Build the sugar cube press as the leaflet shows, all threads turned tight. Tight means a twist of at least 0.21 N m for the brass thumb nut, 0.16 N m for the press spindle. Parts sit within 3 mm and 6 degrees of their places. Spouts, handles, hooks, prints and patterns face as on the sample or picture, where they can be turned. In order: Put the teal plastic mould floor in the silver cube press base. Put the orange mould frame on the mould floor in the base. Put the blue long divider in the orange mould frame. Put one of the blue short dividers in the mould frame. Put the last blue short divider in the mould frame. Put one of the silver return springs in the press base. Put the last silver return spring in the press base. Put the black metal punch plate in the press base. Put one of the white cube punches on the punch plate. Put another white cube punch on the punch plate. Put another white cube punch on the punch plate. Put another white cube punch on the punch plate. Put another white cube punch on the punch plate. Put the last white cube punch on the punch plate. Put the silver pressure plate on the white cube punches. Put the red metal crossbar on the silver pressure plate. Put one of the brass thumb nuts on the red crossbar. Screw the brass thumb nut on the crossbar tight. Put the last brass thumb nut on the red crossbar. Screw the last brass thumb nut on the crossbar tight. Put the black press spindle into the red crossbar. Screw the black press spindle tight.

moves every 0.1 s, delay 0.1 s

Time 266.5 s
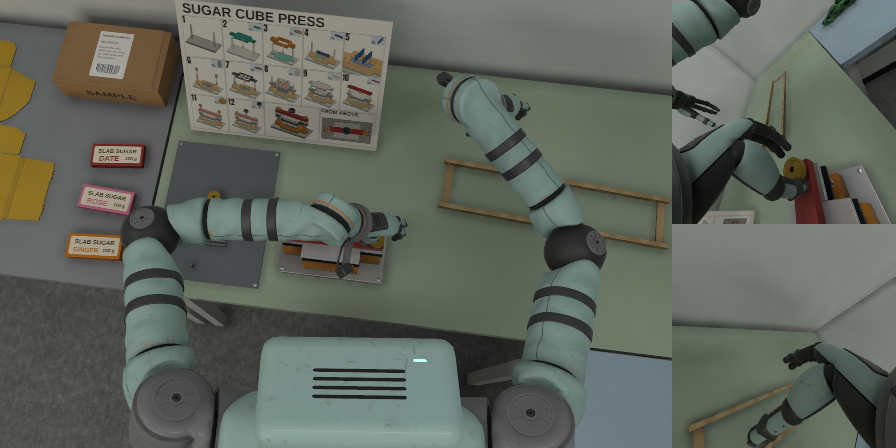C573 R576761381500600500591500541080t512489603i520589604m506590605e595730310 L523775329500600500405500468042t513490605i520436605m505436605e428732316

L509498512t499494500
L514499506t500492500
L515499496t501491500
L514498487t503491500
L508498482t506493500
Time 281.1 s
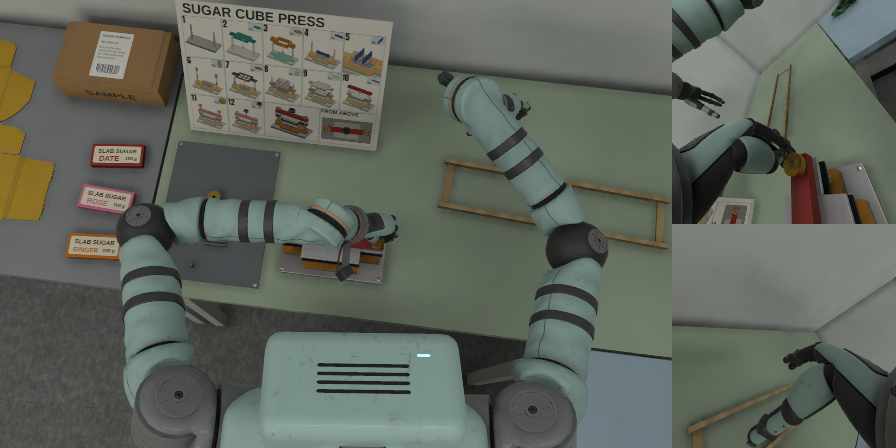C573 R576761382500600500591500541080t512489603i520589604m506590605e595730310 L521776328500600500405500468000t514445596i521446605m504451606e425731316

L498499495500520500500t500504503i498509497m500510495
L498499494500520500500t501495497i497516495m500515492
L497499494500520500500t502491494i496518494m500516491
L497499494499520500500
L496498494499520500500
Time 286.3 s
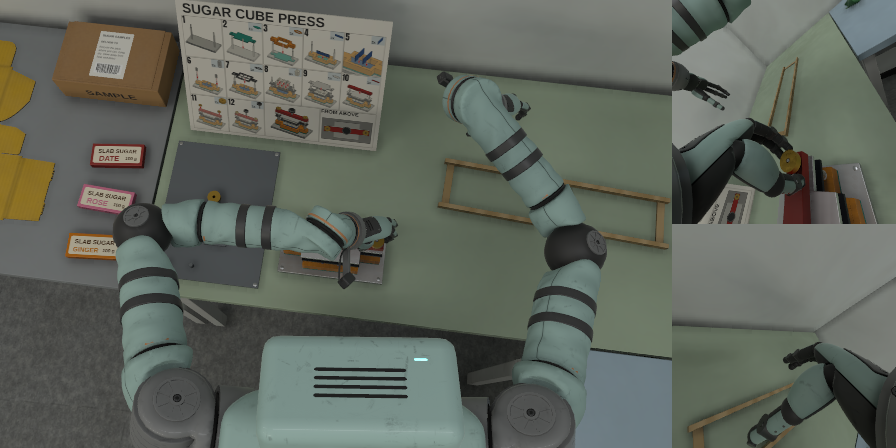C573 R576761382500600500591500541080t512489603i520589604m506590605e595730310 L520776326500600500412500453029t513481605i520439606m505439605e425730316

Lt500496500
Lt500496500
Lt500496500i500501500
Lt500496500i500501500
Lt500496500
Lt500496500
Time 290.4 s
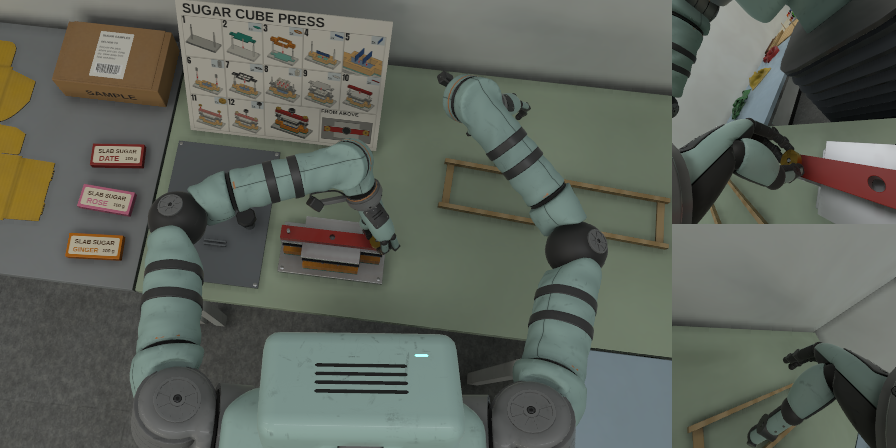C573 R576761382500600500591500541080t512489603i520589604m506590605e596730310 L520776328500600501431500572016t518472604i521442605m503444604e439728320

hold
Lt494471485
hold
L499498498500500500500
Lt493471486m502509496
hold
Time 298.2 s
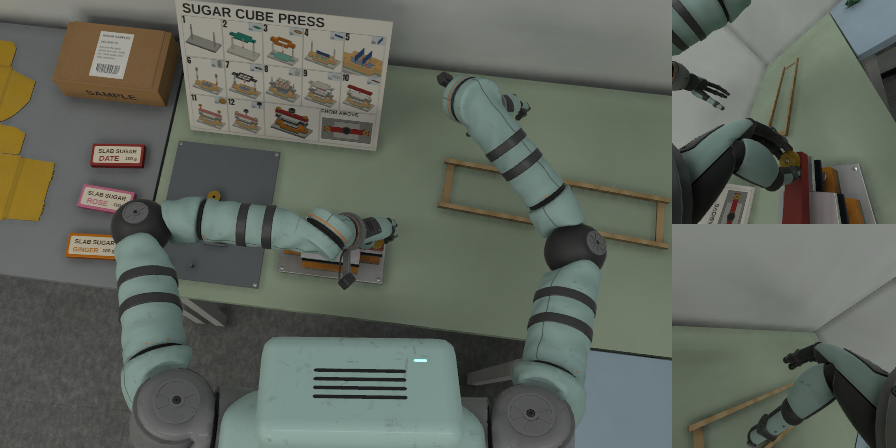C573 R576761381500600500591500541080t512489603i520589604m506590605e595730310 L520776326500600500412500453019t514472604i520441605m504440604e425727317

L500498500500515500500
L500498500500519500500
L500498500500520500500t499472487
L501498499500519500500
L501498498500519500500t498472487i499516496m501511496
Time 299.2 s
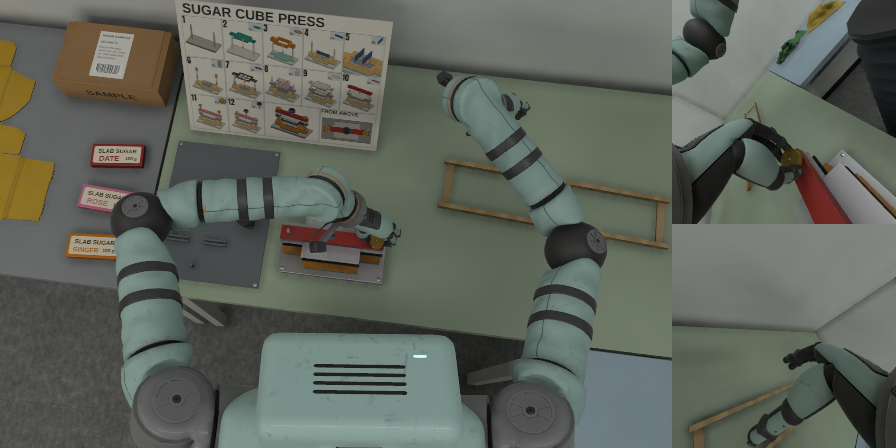C573 R576761382500600500591500541080t512489603i520589604m506590605e595730310 L520776328500600500402500520017t516471604i518439605m504444604e427724318

L501498495500520500500t495473487i500518495
L501498495500520500500
L501498495500521500500
L501498495500521500500t493474486i498517495
L501498495500521500500
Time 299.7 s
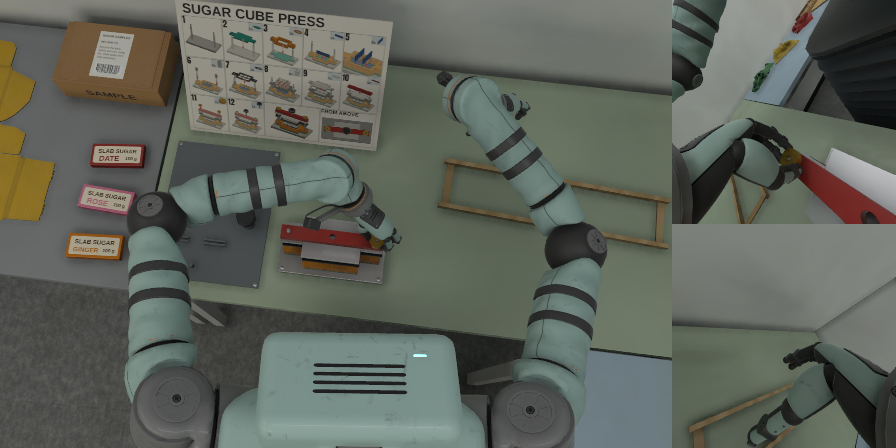C573 R576761382500600500591500541080t512489603i520589604m506590605e596730310 L520776328500600500415500553016t517471604i521440605m503444604e433727319

L501497494500521501500
L501497494500520501500t491474487
L500497494500513500500
Lt489474487m503507497
hold
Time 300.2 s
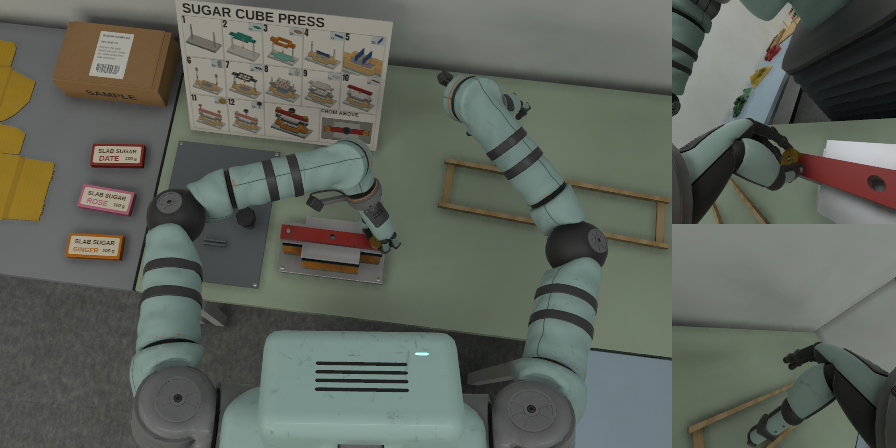C573 R576761382500600500591500541080t512489603i520589604m506590605e596730310 L520776328500600500430500571016t519471604i521440605m502445604e438727320

Lt487473486
hold
hold
L499498498500500500500
hold
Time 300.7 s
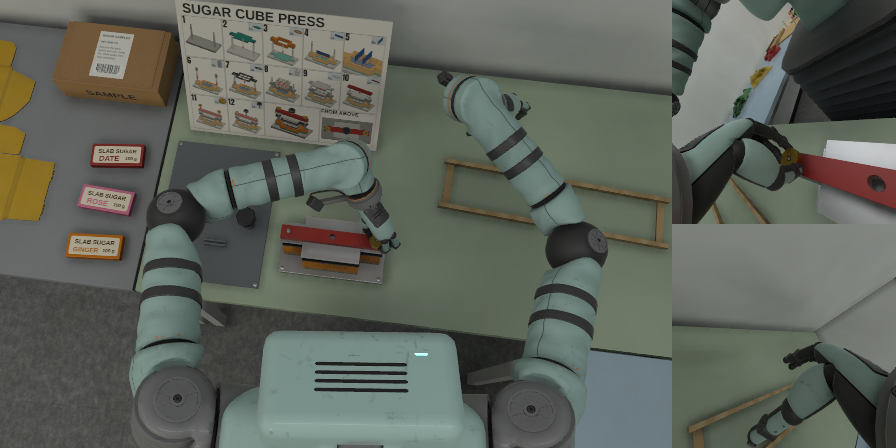C573 R576761382500600500591500541080t512489603i520589604m506590605e596730310 L520776329500600500429500570017t518471604i521439605m503445604e438727320

L499498497
Lt508473487i497518495m501511495
Lt514483493
Lt511492498i497516496m500509496
hold
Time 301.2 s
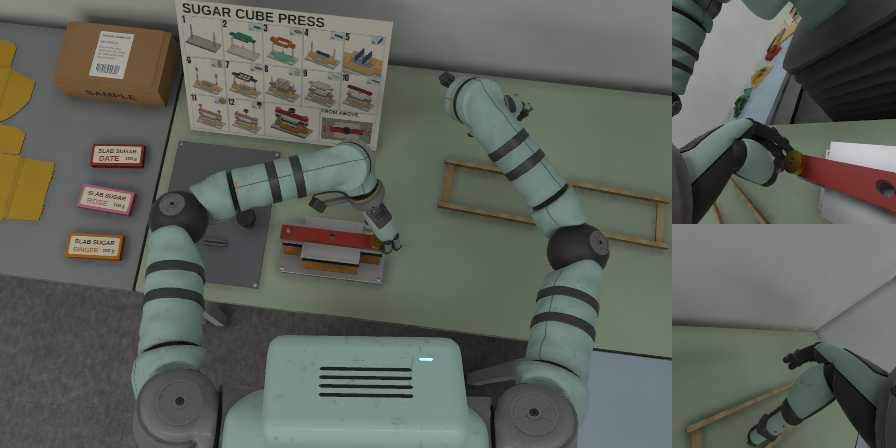C573 R576761381500600500591500541080t512489603i520589604m506590605e595730310 L522776328501600500430500571000t504451595i520444605m505447603e439727320

Lt510492496i498515495m500511495
Lt508497499i498512496m500508497
Lt507513506i499503499m500499500
Lt504528508i500494500m500491501
Lt504532508i500492500m500490501
Lt506537508i500492500m500491501
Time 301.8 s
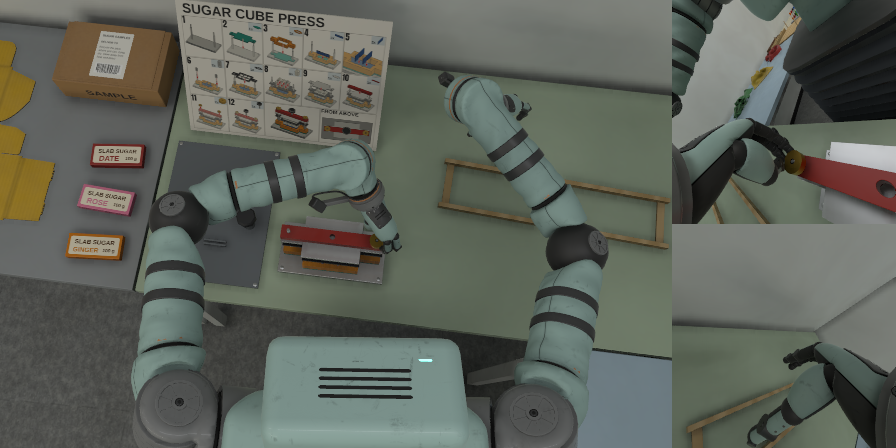C573 R576761381500600500591500541080t512489603i520589604m506590605e595730310 L522776328501600500430500571003t503457597i520441605m506442604e439727320

Lt509538506i500496500
Lt511534503
Lt507508501
Lt502494500
Lt499489500i500501500
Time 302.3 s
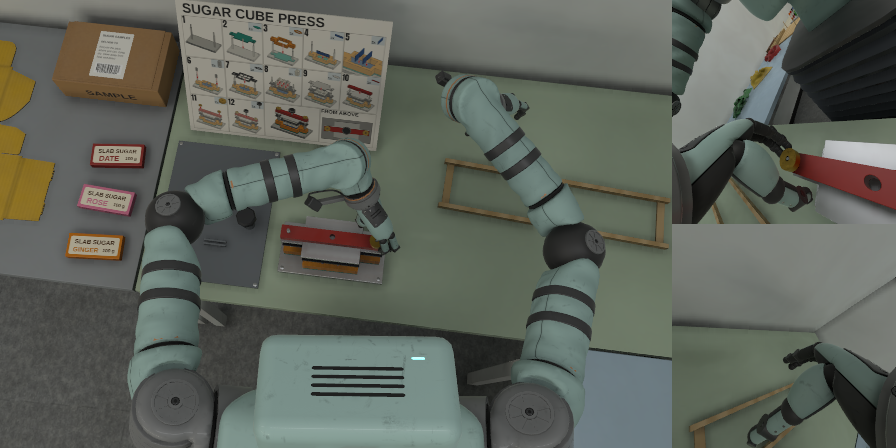C573 R575761382500600500591500541080t512489603i520589604m506590605e595730310 L520776328500600500430500571048t514496604i520435605m506436605e438727320

Lt499492500
Lt499496500
hold
L499493498500502500500
L498484496
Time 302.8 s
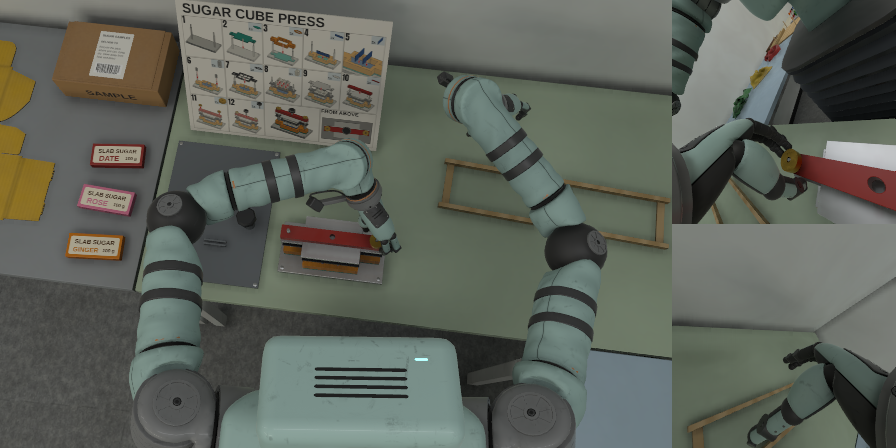C573 R576761382500600500591500541080t512489603i520589604m506590605e595730310 L520776328500600500430500572037t513486604i520436605m506436605e439726320

L487479500500497500500
L472479508500490500500
L460480513500485500500
L454481516500483500500
L452484517499483500500
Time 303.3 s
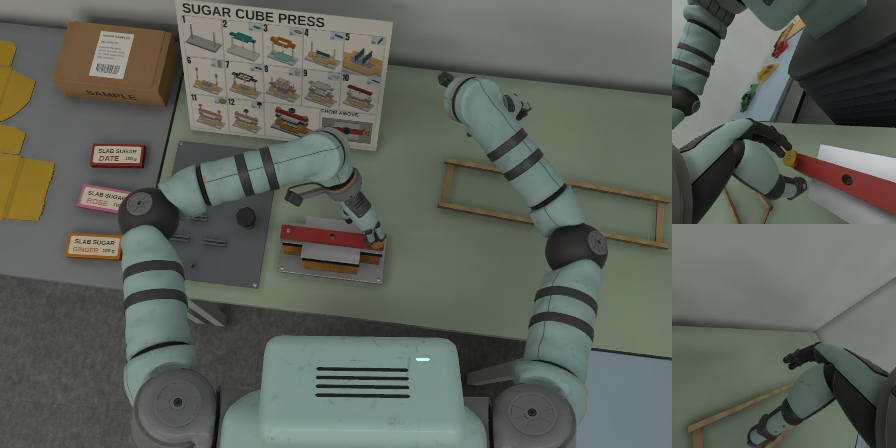C573 R576761381500600500591500541080t512489603i520589604m506590605e595730310 L507766332500600501420500560037t513486604i520436605m506436605e421720317

L452488517499482500500
L452493517500482500500
L452499517500483500500e465493478
L452507517500483501500
L453514517500483501500
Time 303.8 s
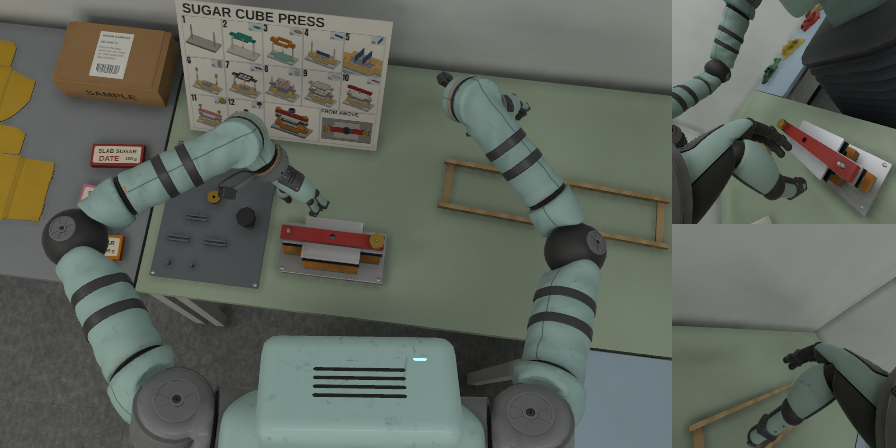C573 R576761381500600500591500541080t512489603i520589604m506590605e595730310 L480763342501600500404501530037t513486604i520436605m506436605e400716305

L456520516500483500500
L459526515500483500500
L462530514500483501500
L464534513500483501500
L466535512501482500500
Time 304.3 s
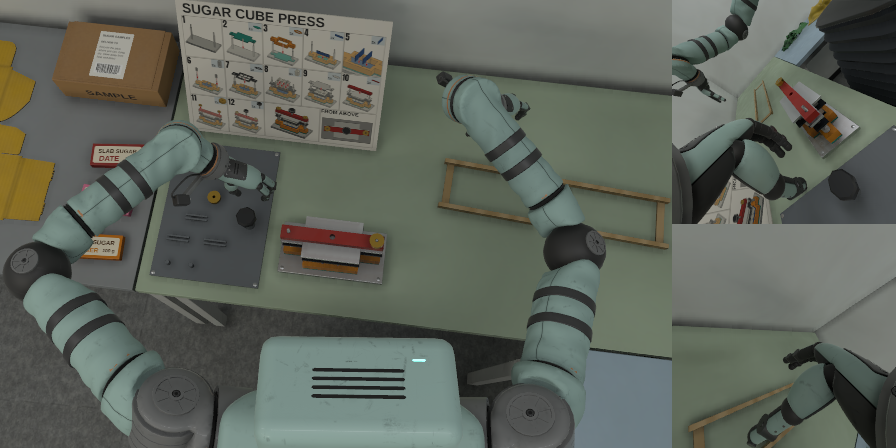C573 R576761382500600500591500541080t512489603i520589604m506590605e595730310 L456777351500600500400500497037t513486604i520436605m506436605e390721294

L466535512501482500500
L467534511500484501500e497512493
L470532511500485501500
L477524508501488500500
L485515505501492500500
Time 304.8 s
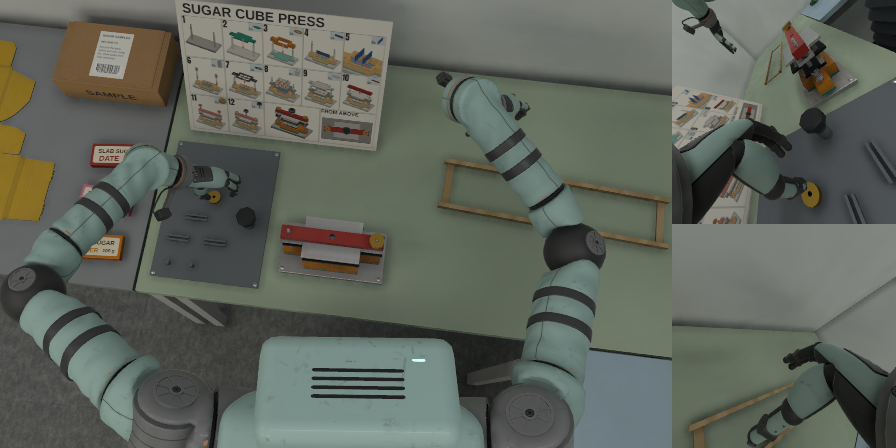C573 R576761382500600500591500541080t512489603i520589604m506590605e595730310 L438796357500600499406500466037t513486604i520436605m506436605e388728289

L493508502501495501500
L498502500
L500499499500499500500
hold
hold
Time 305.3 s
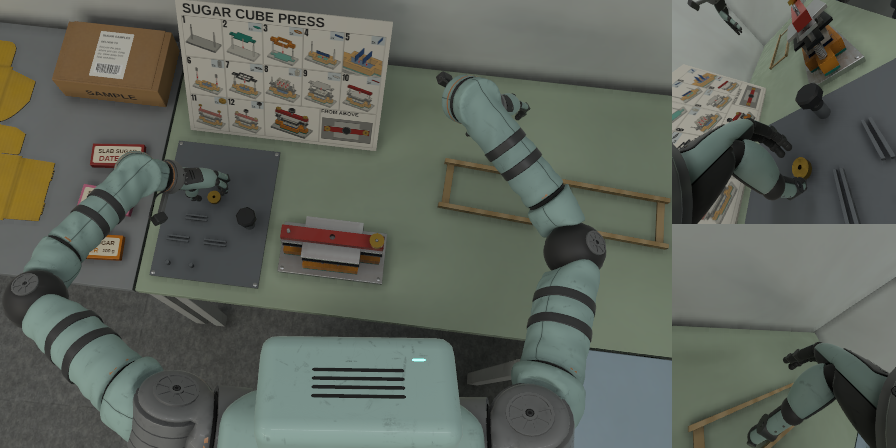C573 R576761381500600500591500541080t512489603i520589604m506590605e595730310 L435800358500600500408500460037t513486604i520436605m506436605e388729288

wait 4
L501498499
L502498499
hold
hold
L501504500
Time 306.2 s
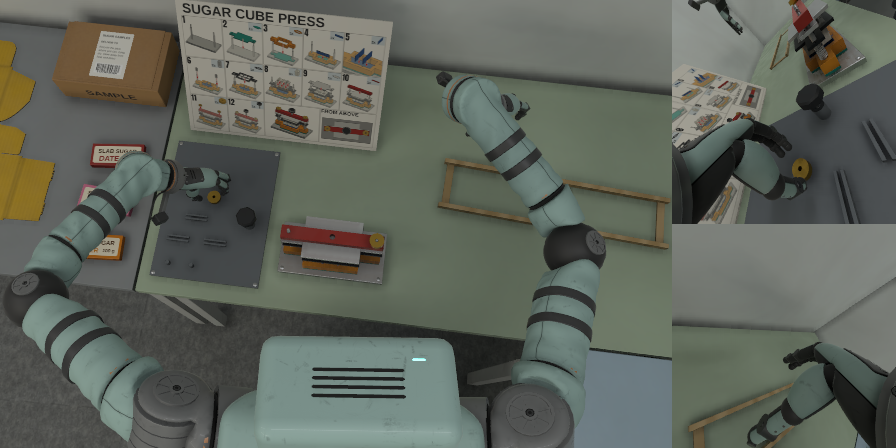C573 R576761382500600500591500541080t512489603i520589604m506590605e595730310 L435800358500600500408500460037t513486604i520436605m506436605e388729288

L502510500
L502513500
L501512499
L500506499
hold
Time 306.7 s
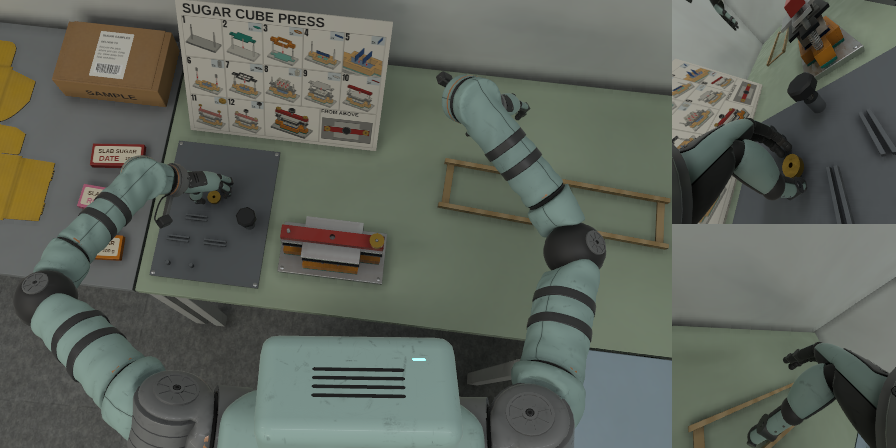C573 R576761382500600500591500541080t512489603i520589604m506590605e595730310 L436806359500600500408500460037t513486604i520436605m506436605e390734289

hold
Lt500498500i500503500m500502500
Lt500496500i500505500m500505500
Lt500496500i500505500
Lt500496500i500505500m500505500
Lt500496500i500505500m500505500
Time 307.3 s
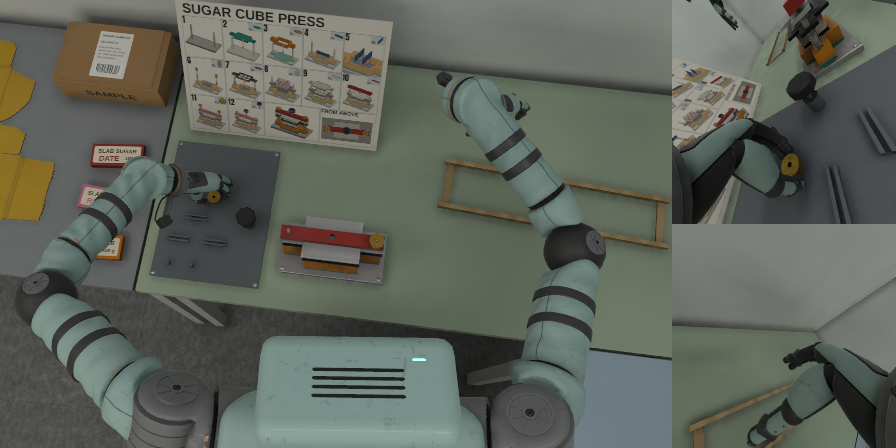C573 R576761382500600500591500541080t512489603i520589604m506590605e595730310 L436806359500600500408500460028t513482604i520442605m506441605e390734289

Lt500496500i500505500m500505500
Lt500496500i500505500m500505500
Lt500499500i499501500m500501500
Lt500494499i499502499m500502499
Lt501488497i499504498m500504498
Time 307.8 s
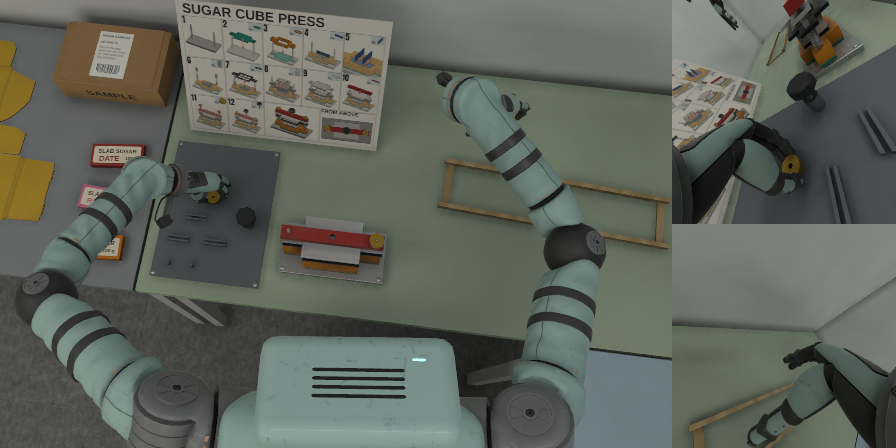C573 R576761381500600500591500541080t512489603i520589604m506590605e595730310 L436806359500600500408500460023t513480605i520445606m506444605e390733289

Lt501486496i499506498m500505497
hold
Lt501487497i499508498m499507498
hold
hold
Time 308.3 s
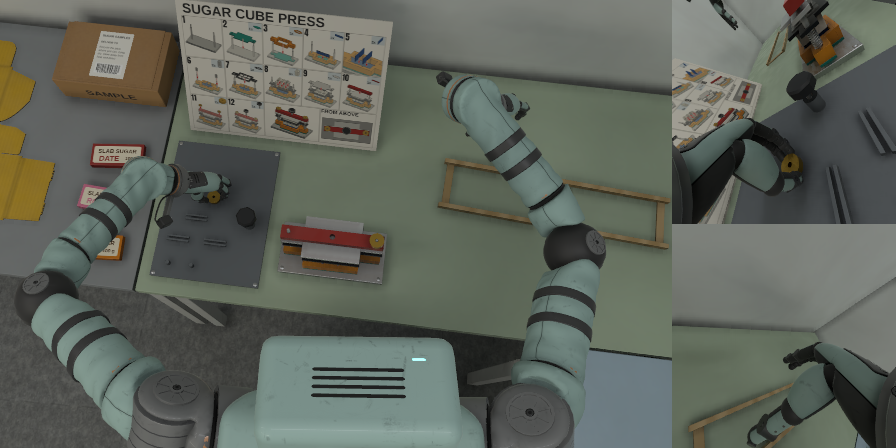C573 R576761382500600500591500541080t512489603i520589604m506590605e595730310 L436806359500600500408500460020t513479604i520446605m505445605e390734289

hold
L501489499
L502479498
L508468493
L518461487500501500500
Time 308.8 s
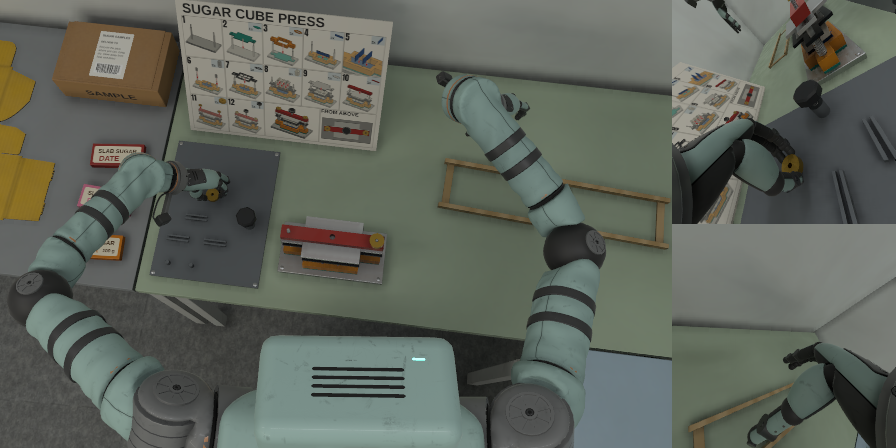C573 R576761382500600500591500541080t512489603i520589604m506590605e595730310 L437798358500600500408500460020t513479604i520446605m505445605e387729288

L529464480500502500500e494476500
L538470475500503500500e498479503
L542473473
L542473472499502500500
L542473471499503499500
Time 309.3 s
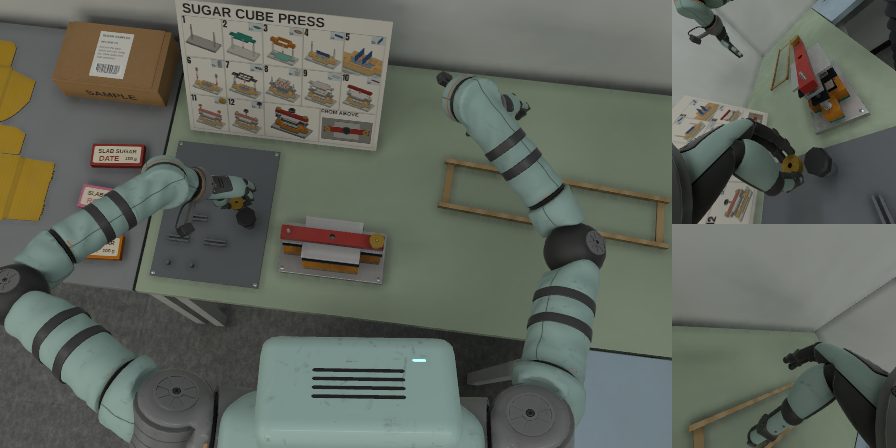C573 R576761381500600500591500541080t512489603i520589604m506590605e595730310 L457782345499600501407500464020t513479604i520446605m505445605e385717289

L542474472500503499500
L541475473500503500500
L537477475
L526486482499502499500
L515495490
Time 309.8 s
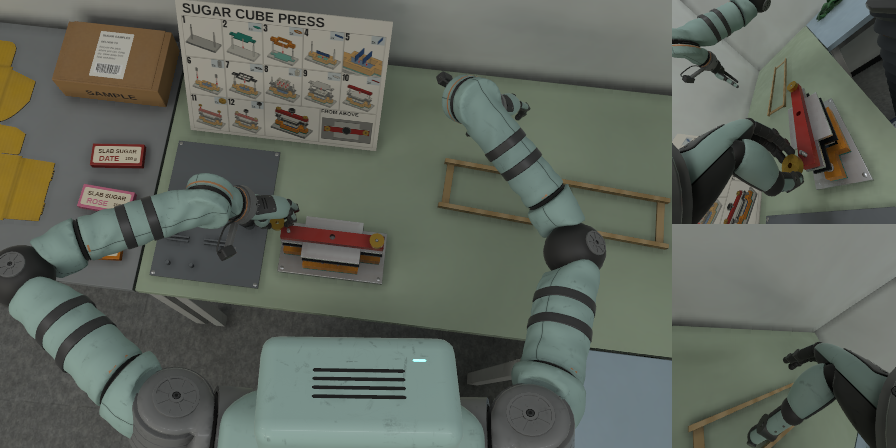C573 R576761381500600500591500541080t512489603i520589604m506590605e595730310 L476771333500600500405500468020t513479604i520446605m505445605e390713295

L507499494
L503499497
L501499498
hold
hold
hold
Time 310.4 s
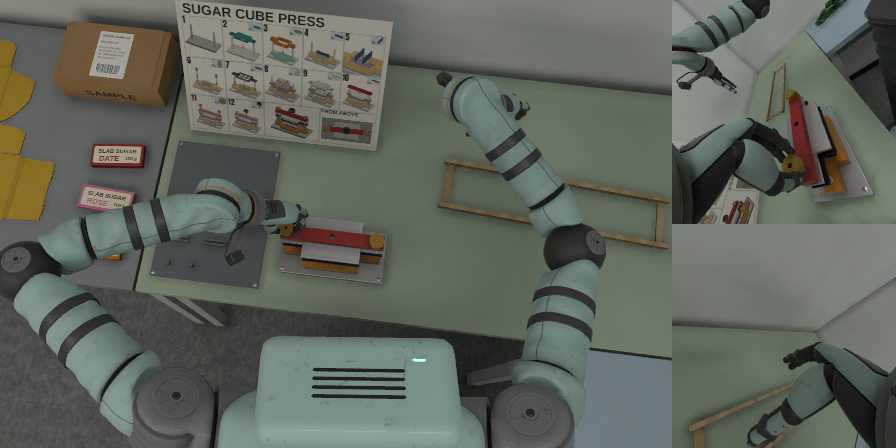C573 R576761382500600500591500541080t512489603i520589604m506590605e595730310 L478771331500600500405500469020t513479604i520446605m505445605e390714296

hold
hold
hold
L500499499
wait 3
L502500499
L504502500501500500500
L503504500
L502504499
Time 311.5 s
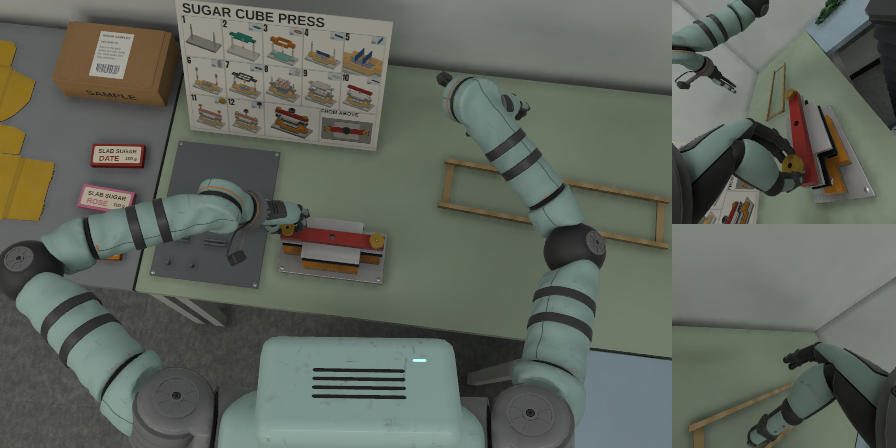C573 R576761382500600500591500541080t512489603i520589604m506590605e595730310 L479773332500600501405501469020t513479604i520446605m505445605e391715296

L501502499
Lt500486496m501505498
hold
hold
L500502499
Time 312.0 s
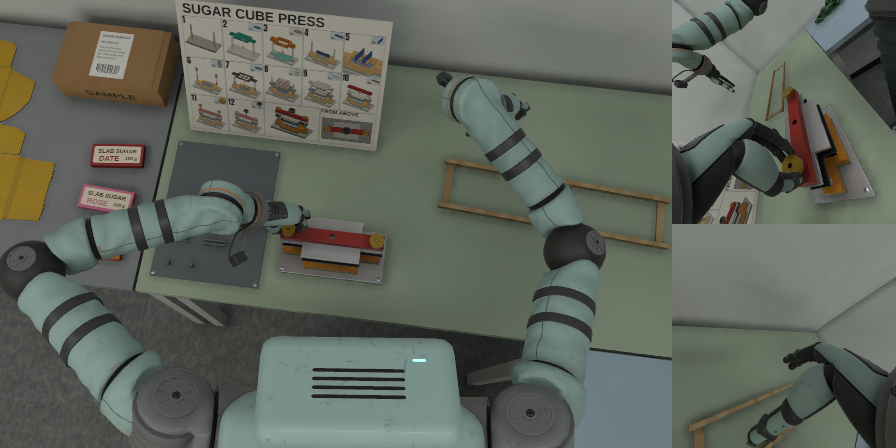C573 R576761381500600500591500541080t512489603i520589604m506590605e595730310 L479773332500600501405501469020t511479604i520446605m506445605e391716296

L500505499t501489498i499505499m500504499
L501504499t501497500i500502500m500502500
Lt501500500i500499500m500499500
Lt500501500i500498500m500498500
Lt500501500i500497500m500497500
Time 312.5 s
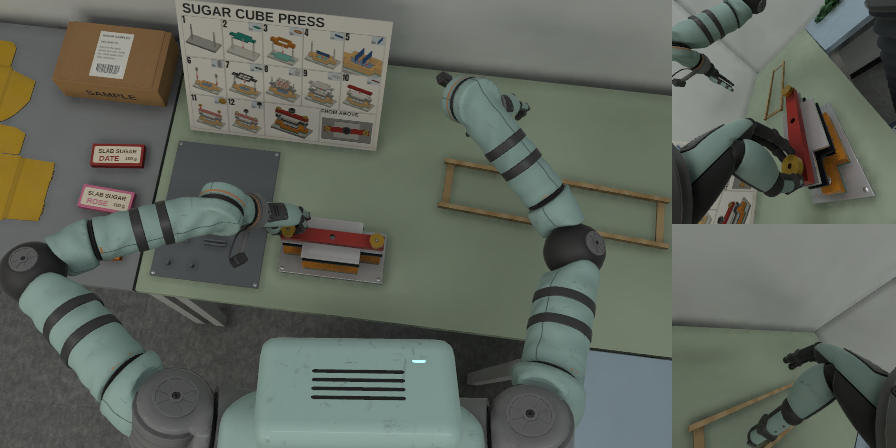C573 R576761381500600500591500541080t512489603i520589604m506590605e595730310 L479775332500600501405501468024t511481605i520446605m506444605e391717296

Lt500502500i500497500m500497500
Lt501505500i500493500m500494500
L500498498t501506500i500493500m500494500
Lt501503500i500494500
Lt501500500
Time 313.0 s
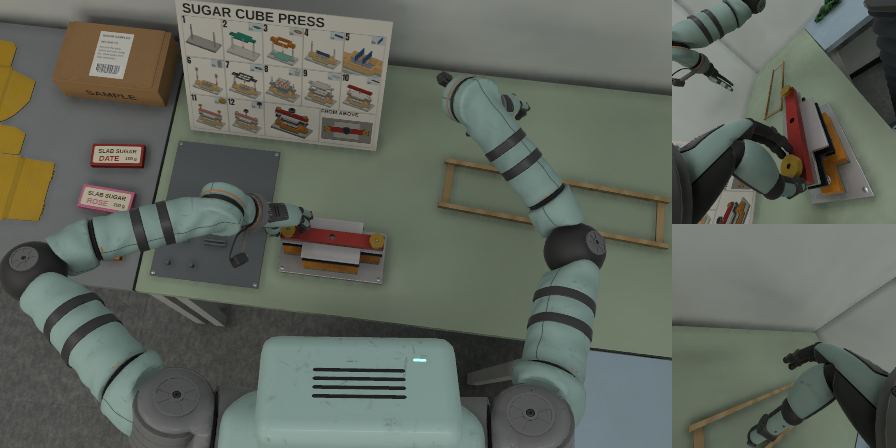C573 R576761381500600500591500541080t512489603i520589604m506590605e595730310 L479775332500600501405501469037t512487605i520437605m506437605e391717296

Lm499499500
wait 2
L504498501
L507498503500500501500
L507498509
L506498514
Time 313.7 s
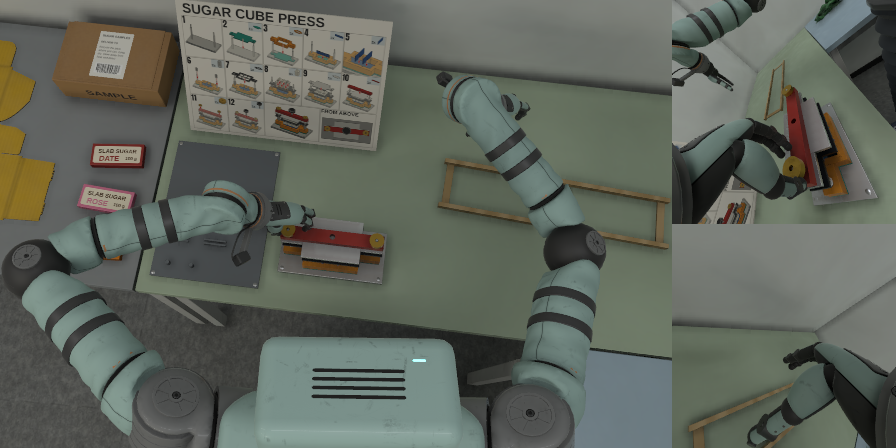C573 R576761381500600500591500541080t512489603i520589604m506590605e595730310 L481775333500600500405500469039t513488605i520436605m505436605e393717299

L510499512t499496500
L515499506t499493499
L516498496
L515498488t503492499
L509498482t506493500
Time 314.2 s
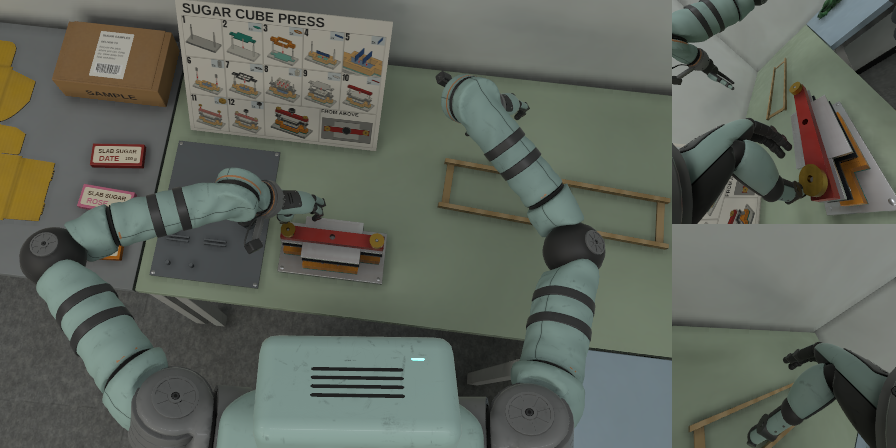C573 R575761382500600500591500541080t512489603i520589604m506590605e595730310 L486775337499600500405500469038t506487604i520436605m505436605e398719303

L501498479t510496501
L492499483t510502501
L485500490t508506501
L483500501t504508501
L487499510t501507501
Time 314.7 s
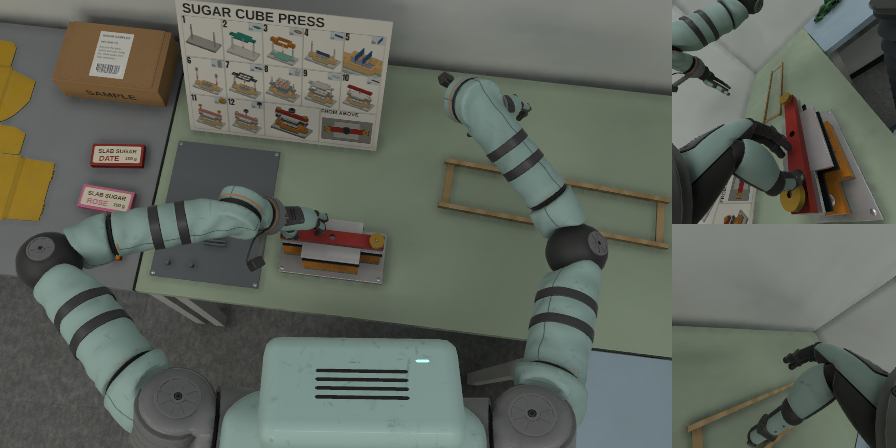C573 R576761381500600500591500541080t512489603i520589604m506590605e595730310 L484775330500600501405500469031t517480604i520436605m505436605e394718299

L494499516t497507501
L501499517t496504501
L508499514
L514498507t494494500
L517498497t493490500
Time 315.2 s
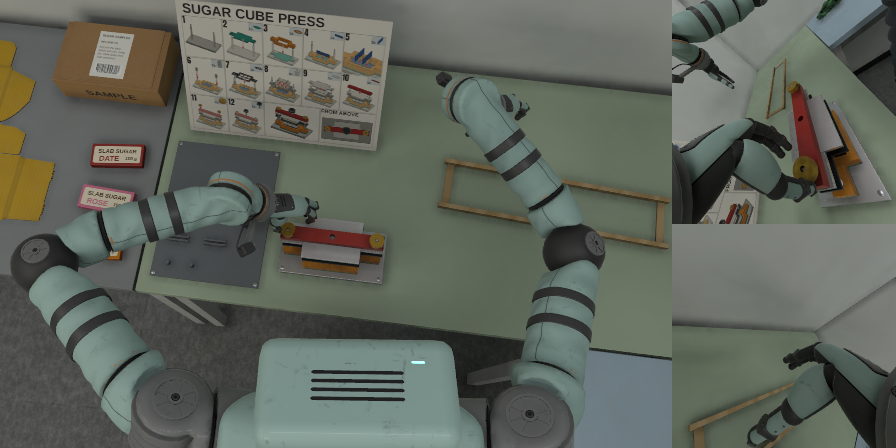C573 R575761382500600500591500541080t512489603i520589604m506590605e595730310 L483776337499600500405500468047t517496605i520436605m505436605e396718301

L517498488t496486499
L511498482t502485499
L503498479t510486500
L494499481t515493501
L488498486t516502502
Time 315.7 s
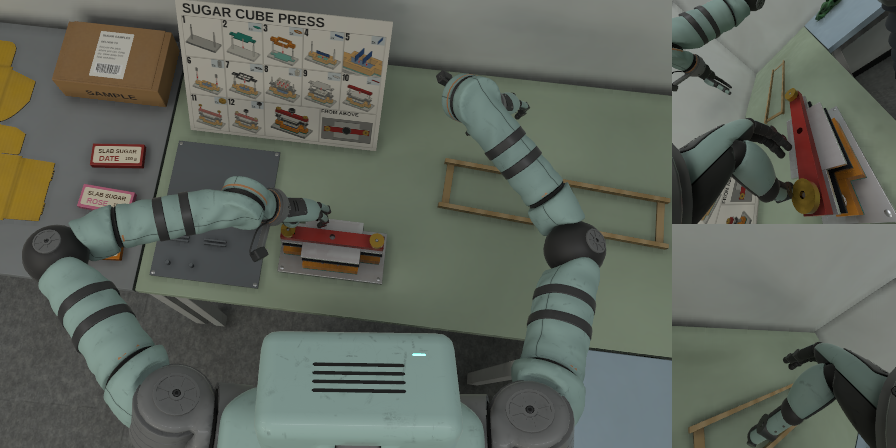C573 R576761382500600500591500541080t512489603i520589604m506590605e596730310 L487776332500600501405500469025t503474601i520436605m505436605e396719301

L484499498t512509502
L485500509t507513503
L491500516t501515503
L498500519t498515503
L506500516t490512502
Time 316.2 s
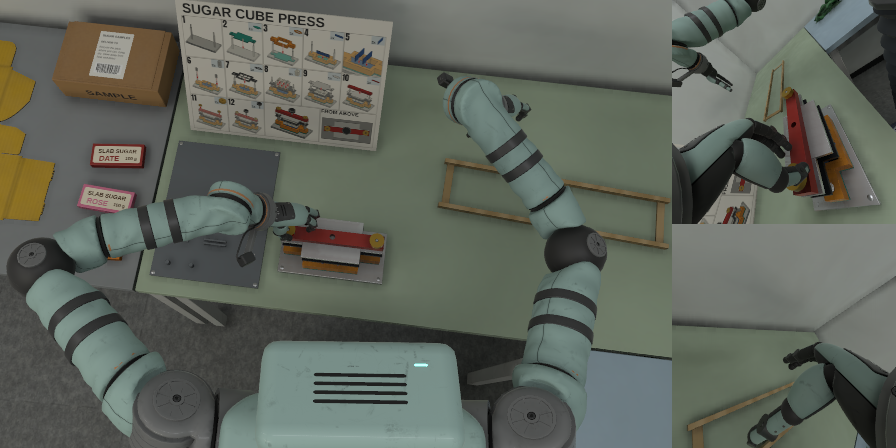C573 R576761381500600500591500541080t512489603i520589604m506590605e595731310 L482775334500600500405500468035t529484604i520436605m505436605e394718299

L513500510t485503501
L516500500t486494501
L516499491t488485501
L512498484t492479500
L506498481t499474500
